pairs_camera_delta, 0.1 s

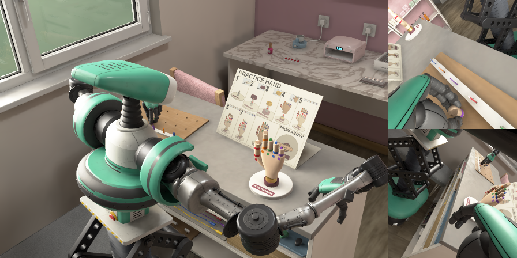R 378 238 1221, 6 84 53, -70 -35 62, 65, tips 15 7 124, 24 87 126, 7 87 125, -10 41 66, -21 39 60. L -199 -41 2005, 3 84 54, -58 -42 70, 10, tips 14 -32 125, 24 -58 126, 6 -57 125, -10 -41 62, -21 -40 56. Base. Camera 1037, -5 -85 -52

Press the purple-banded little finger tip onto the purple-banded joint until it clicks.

R: position x=+0 y=+0 z=+0 grip=+1 thumb thumb_x=+0 thumb_y=+0 thumb_z=+0 index index_x=+0 index_y=+0 index_z=+0 middle middle_x=+0 middle_y=+0 middle_z=+0 little little_x=+0 little_y=+1 little_z=-1 | L: position x=+0 y=-12 z=-9 rotation rx=+0.0 ry=-0.4 rz=-0.3 grip=-10 thumb thumb_x=+1 thumb_y=-9 thumb_z=-2 index index_x=-1 index_y=+6 index_z=-2 middle middle_x=+0 middle_y=+3 middle_z=-2 ring ring_x=+0 ring_y=+0 ring_z=-2 little little_x=+0 little_y=+0 little_z=-2 | base forward=+0 left=+0 turn_left=+0.0
